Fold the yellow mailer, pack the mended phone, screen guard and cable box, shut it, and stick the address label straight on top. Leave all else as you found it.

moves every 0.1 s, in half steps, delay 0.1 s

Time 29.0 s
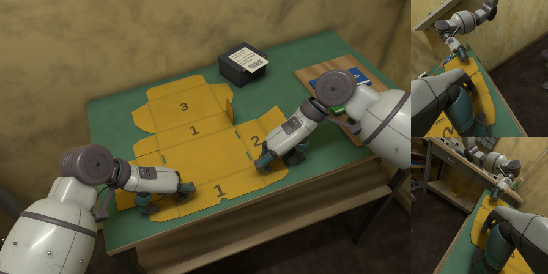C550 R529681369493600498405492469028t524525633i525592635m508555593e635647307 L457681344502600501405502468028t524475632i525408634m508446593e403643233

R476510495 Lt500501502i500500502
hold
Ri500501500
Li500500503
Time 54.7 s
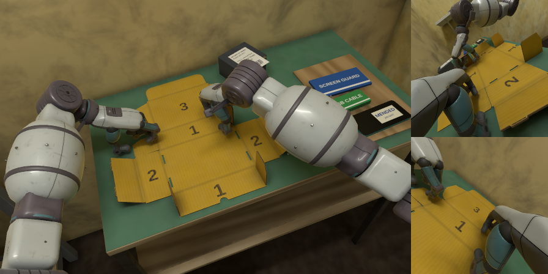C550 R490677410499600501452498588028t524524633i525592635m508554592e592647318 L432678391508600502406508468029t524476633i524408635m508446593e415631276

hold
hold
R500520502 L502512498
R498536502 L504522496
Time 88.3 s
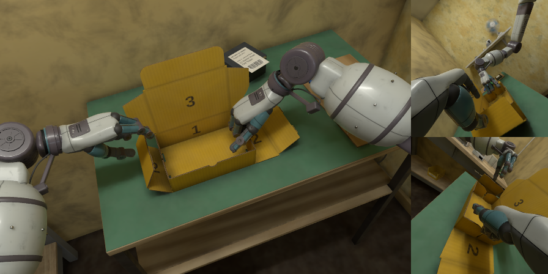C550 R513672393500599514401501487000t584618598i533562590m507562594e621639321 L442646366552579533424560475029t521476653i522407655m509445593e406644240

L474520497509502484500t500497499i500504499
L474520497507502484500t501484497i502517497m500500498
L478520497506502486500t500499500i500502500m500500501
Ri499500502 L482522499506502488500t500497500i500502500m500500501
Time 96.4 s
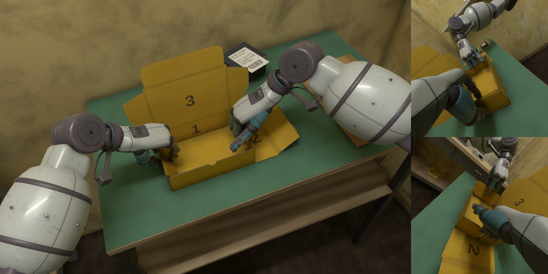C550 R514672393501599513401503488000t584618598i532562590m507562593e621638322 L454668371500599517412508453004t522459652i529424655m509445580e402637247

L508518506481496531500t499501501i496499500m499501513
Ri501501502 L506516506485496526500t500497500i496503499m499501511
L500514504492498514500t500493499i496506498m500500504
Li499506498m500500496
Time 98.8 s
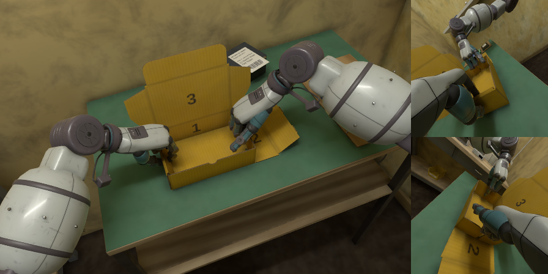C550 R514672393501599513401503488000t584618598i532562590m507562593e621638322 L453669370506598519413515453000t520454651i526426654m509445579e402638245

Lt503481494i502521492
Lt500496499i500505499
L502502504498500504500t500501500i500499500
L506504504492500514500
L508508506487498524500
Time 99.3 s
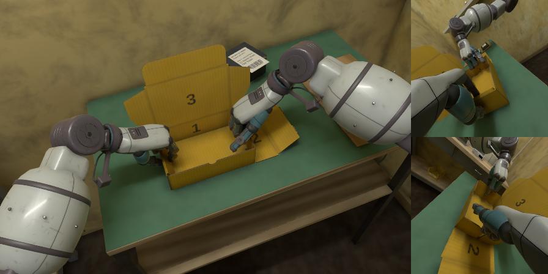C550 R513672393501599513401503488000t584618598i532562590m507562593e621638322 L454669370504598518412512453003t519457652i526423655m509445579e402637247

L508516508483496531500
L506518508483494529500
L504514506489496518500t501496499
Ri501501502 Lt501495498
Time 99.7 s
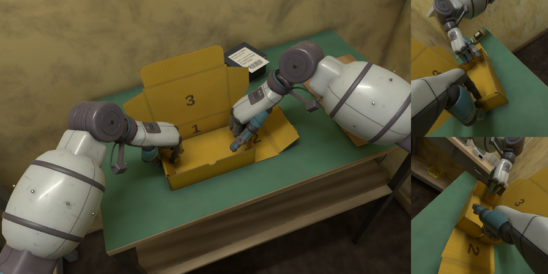C550 R514672393501599513401503488000t584618598i532562590m507562593e621638322 L454671371484599507414490450005t519459652i526423655m509445579e403634255

L498508502t501494498i500502499
Lt503493499i498507498m500501513
Ri500500501 Lt505482495i501520493m500501510
Lt506471489i504531487m500500504
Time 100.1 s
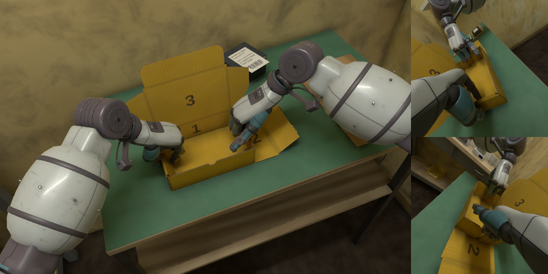C550 R513673393501599513401503488000t584618598i533563591m507562593e621638322 L454671371484598507414489450003t519459652i525423654m509446584e403634255

Ri499500501 Lt506468487i505530487m500499497
Lt505467487
Lm500500496
Ri500500501m501501504 L500506502502500496500m500500496
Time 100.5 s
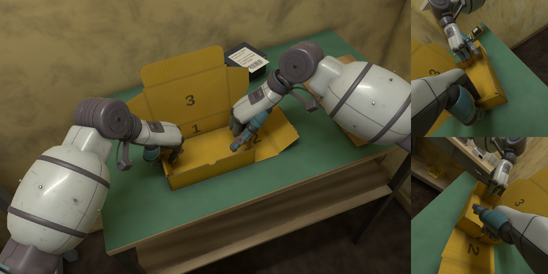C550 R513672393501599513401503488000t584618598i532562590m507562593e621638322 L454671371483598507414489450000t519457652i524428653m509445583e403634255

L498506502506502488500
Ri500499501 L496504500511504478500
L494504500513504474500
L494502502513504474500t506470487m500499499
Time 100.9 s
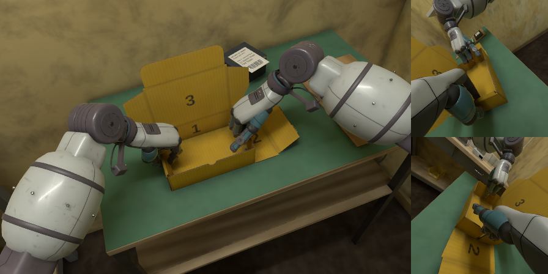C550 R514673393501599513401503487000t584618598i533562590m508562594e621638322 L454671370493599512413500451000t519456652i524428653m509445580e402636249

Rm499501504 L494502502513506474500
L496498502513504478500
L500494504504502490500t505472489i505529487
Ri499501501 L504490506498500502500
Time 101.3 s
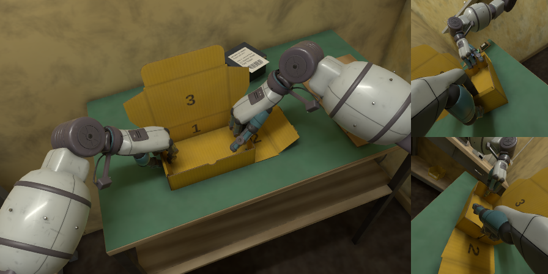C550 R513672393501599513401503488000t584618598i532561590m507562594e621638322 L453670370508598521413517454000t519454651i524427654m509444579e402639244

L504494506
Rm500502503
hold
hold
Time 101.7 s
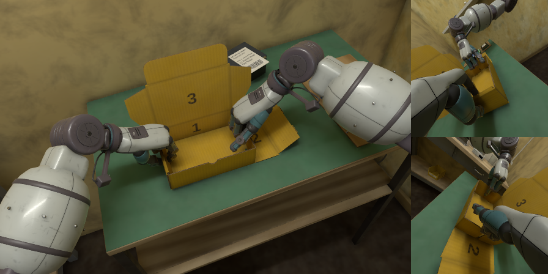C550 R514672393501599513401503488000t584618598i532562590m507562594e621638322 L453669370506598519412514454000t520454651i526427654m509444579e402638245

Ri500500502 L502510504
L502516504
Rm500501503 L502520502
L504522504
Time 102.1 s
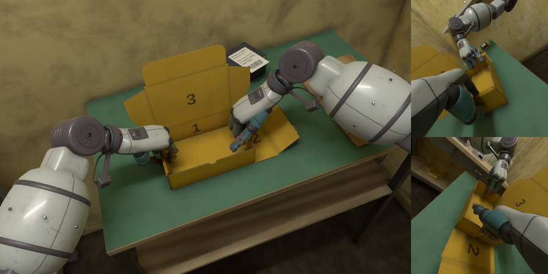C550 R513672393501599513401503488000t584618598i532562590m507563594e621638322 L453670370506598519412514454000t520454651i526427654m509444579e402638245

L504522504
Rm500500503 L504528504
Ri501501502 L504534504
L504540504t504479492i502522491
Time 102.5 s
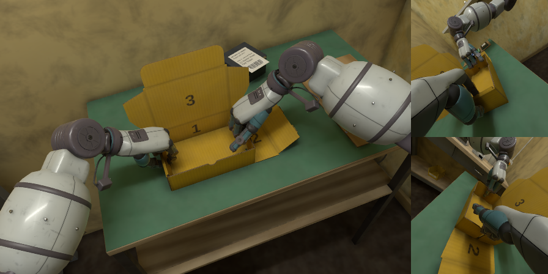C550 R513672393501599513401503488000t584618598i532562590m507562594e620638322 L453671370506598520413515454000t520454651i526428654m509444579e403638244

L504544504t501493498i500507498
L504546504t501500500i500499500
L502548504t501500500
L500550502i501496501m500501502
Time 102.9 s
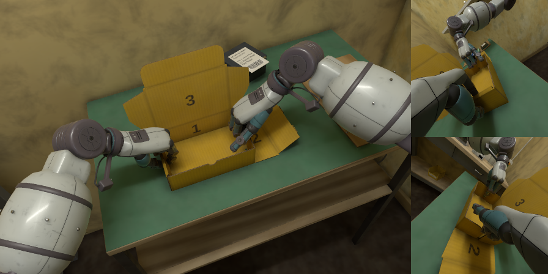C550 R514672393501599512401503488000t584618598i533562590m507562594e620638322 L454672371506598520412515454001t519458652i525429654m509443576e403639245

Ri500500501m500500502 L500550500t501498499
L498548500t501499499i500496500
Rm500500501 L498548500i499496500
Ri499499501 L498546500t502498499i500496500
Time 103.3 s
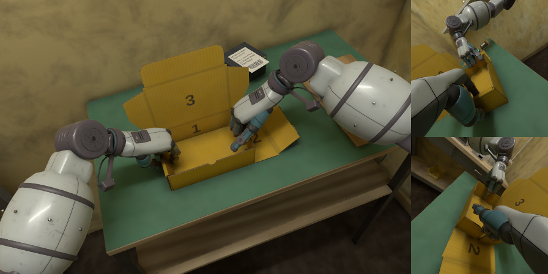C550 R514673393501599512401503488000t584618598i533562590m507562594e620638322 L454672371506598521412515454006t518461652i526424654m509443575e403639245

L496536498t502497499i500498500m500501505
L496526498i500501500
L498524498m500501505
L498524500t502496499m500501506
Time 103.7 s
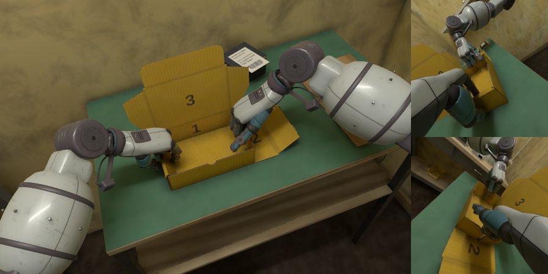C550 R514673393501599512401503488000t584618598i532561589m507561593e620638322 L454672371506598520412514454008t519460652i526421654m509443575e403639245

Ri500500503 Li500502500m500501507
Rm501501503
Ri500501503m501502503 Li500502499m500500507
Lt502501501i498502499m500501516
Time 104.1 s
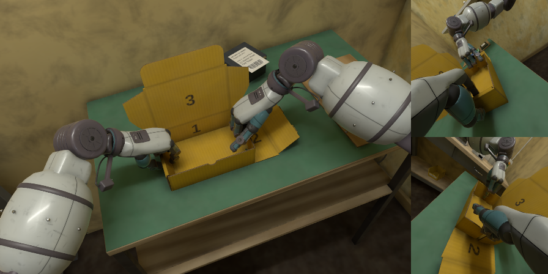C550 R514673393502599512401503488000t584618598i532561590m508561593e620638322 L454672371506598520412515454005t520459651i525423655m509444578e403639244

Rm500502504 L500522502t502497500i499506498m500502512
L500520502t502494499i500509498m500501506
Lm499498499
L500522504t501494499i501509498m500499498
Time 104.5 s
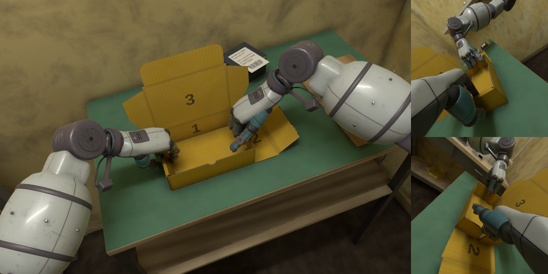C550 R514672393501599513401503488000t584618598i532562591m508562593e620638322 L454671371507598521412516454003t521458652i524424654m509446583e403639244

Lt501493499m500499498
Lm500499498
Ri500501501m499501503 Lt501491498
Lm500500499
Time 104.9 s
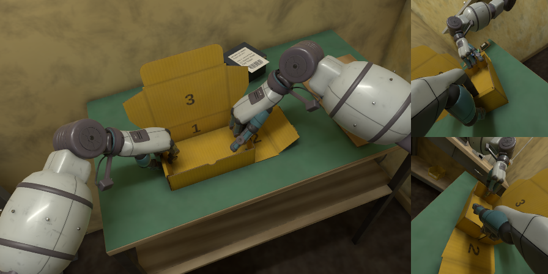C550 R514672393501599513401503488000t584618598i532562591m508562593e621638322 L454672371506598520412515454002t521459652i524428653m509444579e403639245

hold
Ri500500501
Rm500500503 L500516502t501493498i500503499
L500508502t501495499i500501500
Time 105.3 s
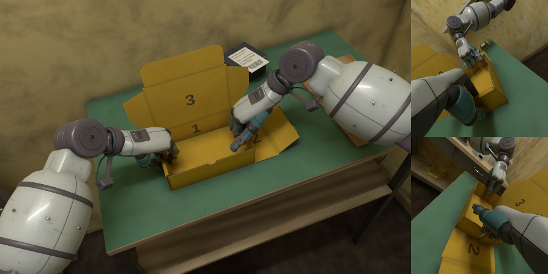C550 R514673393501599513401503488000t584618598i532562590m507562593e621638322 L454672371506598519412514454002t521459652i524428653m509444579e403639245

L500500502t501497499i500499500
L500490502
Rm500501504 L500484502498498502500t501498500i499498501m500500501
L502490504494498512500t501496499i500501500m500501502
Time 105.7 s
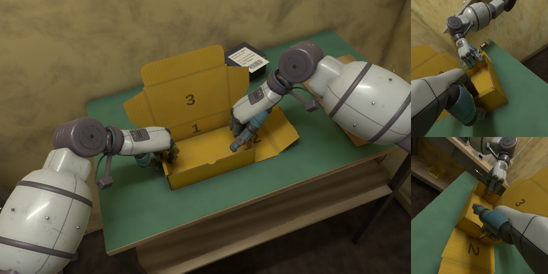C550 R514673393501599513401503488000t584618598i532562590m507562593e621638322 L454670371506598519412514454003t521459652i524426654m509444579e402638245

L506502504487496522500t501495499i500504499
L508512506483496529500t501497499i501504499
L508516506483496529500t501498500i500502500
Ri500499501m501501503 L504514506487496520500t501499500i500500501m500500502
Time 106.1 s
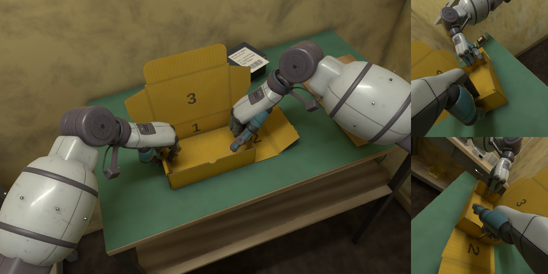C550 R514673393501599513401503488000t584618598i532562590m507562594e621638322 L454670371489599510413496451002t522458652i524427654m509445581e403634253

Lt501499500i500499500m500500503
Lt501499500i500499500m500500505
Ri500500502 Lt501495499i500501499m500500505
Rm500502504 L500504502t502485495i502512496m500500503
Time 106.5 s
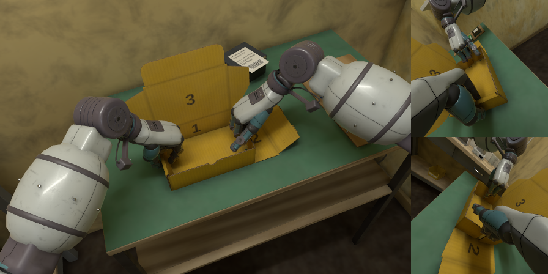C550 R514673393501599513401503488000t584618598i532561590m508561593e621638322 L454670371484598507414489450005t522460653i524425655m509445585e403634255

Lt503474491i504524491m500500499
Ri500501502 Lt504467486i505529487m500500496
Lt504468486i504521490
L502504504500500500500t504468486i503521490m500500496
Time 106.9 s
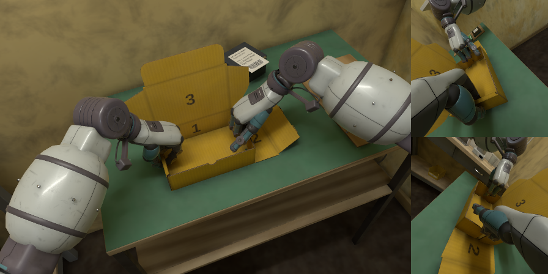C550 R514672393501599513401503487000t584618598i533562590m508562594e621638322 L454670371483598507414489450000t522456652i526433652m509445584e403634255

L502506502500500498500i503522490m500500497
Ri499501501m499502503 L500504502504502490500m500499497
L498502500511504480500
L494502500513504476500
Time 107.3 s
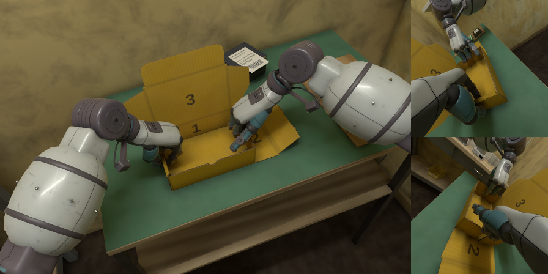C550 R514673393501599513401503488000t584618598i532562590m507562594e621638322 L454670371488599509413494451000t520455652i525433652m509445580e402635251

Rm500501503 L494502500513504474500
L494502502515504474500t507470487m500500499
L496500502513504476500
Ri500500502 L498498502506502490500
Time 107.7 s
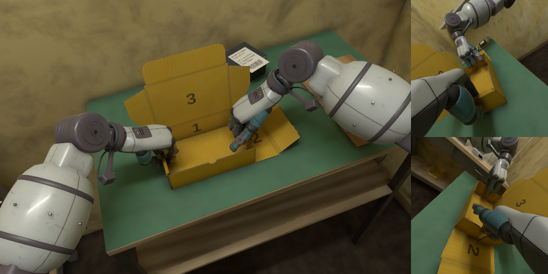C550 R513673393501599513401503488000t584618598i532562590m507563593e620638322 L454670370506598519413514454000t520453651i525431653m509444579e402638244

Rm500500503 L502496504498500502500
L502504504496500506500
L502514504
Ri500500502m501500503 L500520504
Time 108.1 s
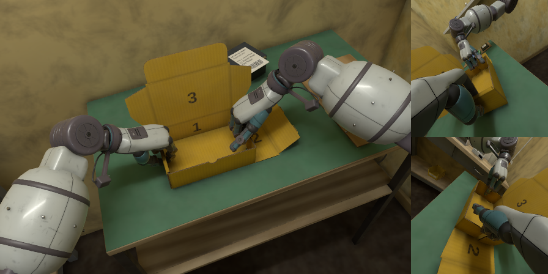C550 R514673394501599513401503488000t584618598i532562590m507562593e620638322 L454669370506598519412514454000t520453651i525431653m509444578e402638245

L502522504
L502522504t508472488
Ri501499501 L502528504
Rm500501503 L502536504
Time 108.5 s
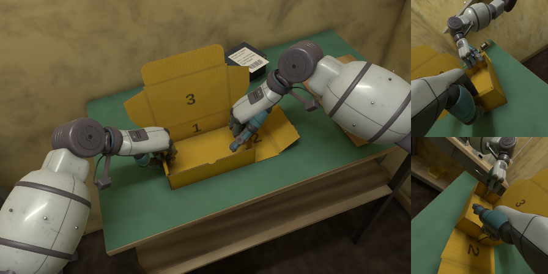C550 R513673393502599513401503488000t584618598i532562590m508562594e620638322 L453671370507598519412515454000t520453651i525431653m509444578e402638245

L502542504t504480492i504520491
Ri500500502 L502546504t501493498i501507498
L502548504t500501500i499500500
L502550504i499499500
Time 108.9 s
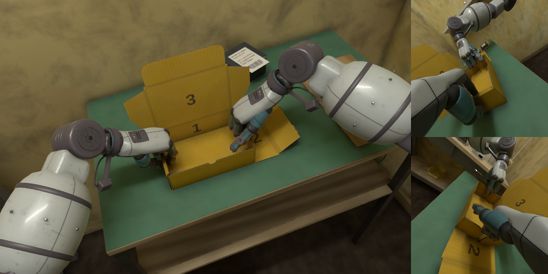C550 R514673393502599512401503488000t584618598i533561590m508562594e620638322 L454672371506598520412515454000t519455651i525431653m509443576e403639245

Ri500501502 L500550502t501499499i500498500m500501502
Rm499501502 L498552502496500500500t501498499i500498500
L498552500t501499499i499496500
Ri499501502 Lt502503500i499494501m500500506
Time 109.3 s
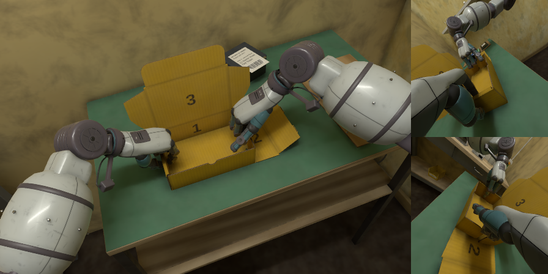C550 R514673393502599512401503488000t584618598i533562590m507562594e620638322 L454672371506598521412515454002t519459651i525429653m509444574e403639245

L498550500t503505501i499493501m499502515
L496540500t503506502i499494501m499501519
L498528500i499496501m499501518
L500530502t500502501i500497501m499498523
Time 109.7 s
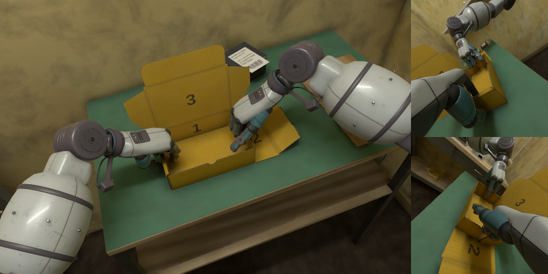C550 R514673393502599512401503488000t584618598i532562590m507562594e620638322 L453671370506597522413516454009t522464653i523422654m509447580e402639244

Ri500500503 Lm499496520
Li500499500m499495519
Rm501501501 Lm499493518
Li500501500m500493515
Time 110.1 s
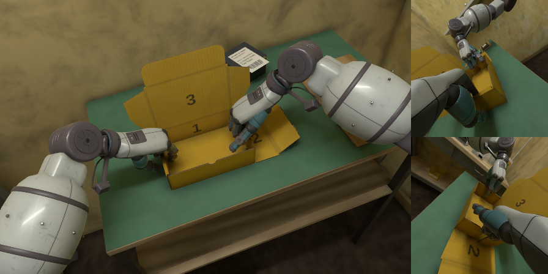C550 R513673393502599512401503488000t584618598i532562590m507562594e620638322 L452670370507597522413517454011t522465653i523419655m508449590e402639243

Ri499500502 L510536508m500496506
Rm500500501 L510534508t500496499i500504499m500497502
L510532508t500492498i501508498m500498499
L508528506t500488497i501511497m500499498
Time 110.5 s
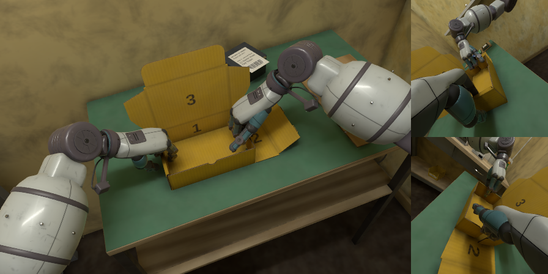C550 R513673393502599512401503488000t584618598i532562590m508562593e620638322 L453671370508597522413517454008t522463653i524422654m509447587e402639243

Lt501493498i501506498m500499497
Lt501494499i501505499m500499497
Lm500499498
Rm499500502 Lm500499498
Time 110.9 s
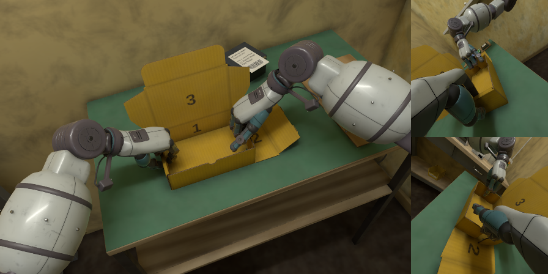C550 R514673394502599512401503488000t584618598i532562590m508562593e620638322 L454671371507598521412516454000t522458652i525430652m509445581e403639245

Lt501492498i500503499m500499498
hold
Rm500500503
Lt501492498m500501499
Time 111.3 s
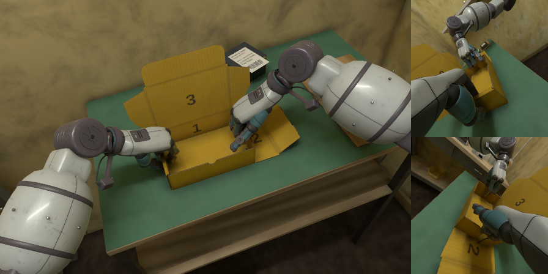C550 R514673394502599512401503488000t584618598i532562591m507562593e620638322 L454672371506598519412514454000t521458652i525431652m509443579e403639245

hold
R496520496i501500501
R490516494
R484514493m501501503
R480512493
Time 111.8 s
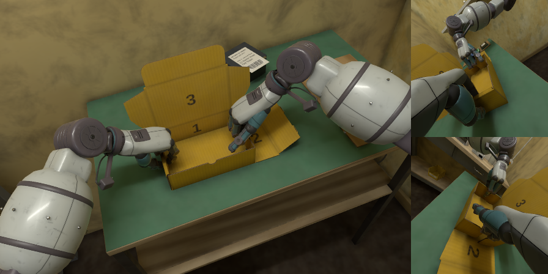C550 R512673393502599512401504488000t584618598i533562591m507561594e619638323 L454672371506598519412514454000t521457652i525431652m509443579e403639245

R478510493
R478508493m500501502
R480502495
R484490495
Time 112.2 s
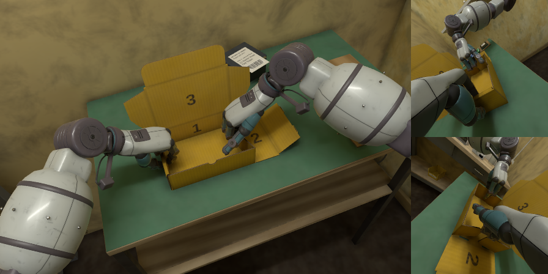C550 R508672391503599513401504488000t584618598i533562591m508562595e616638323 L454672371506598519412514454000t521457652i525431652m509443579e403639245

R492474498i500501500m500501500 Lt502492498
R500458502498498500500m500500498
R518444509496494500500i500500499
R539438519492490500500
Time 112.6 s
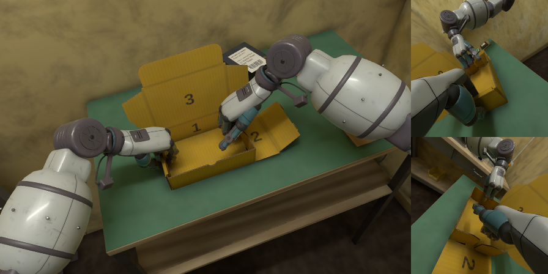C550 R508664391503599512401504486000t584618598i533563591m508563594e616635326 L454672371506598520412514454000t521457652i525431652m509443578e403639245

R559438526488484502500
R567448530486482502500
R565456530486482502500
R555464528488484502500
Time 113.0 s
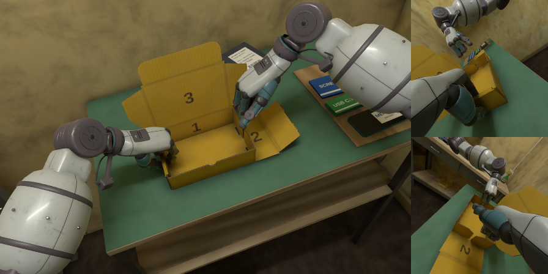C550 R521651396500600504403501474000t584618598i533562591m508563594e620627330 L454672371506598520412514454000t521457652i525432652m509443578e403639245

R537476519492490500500 Li500502500
R516492509
hold
R498506502498500500500
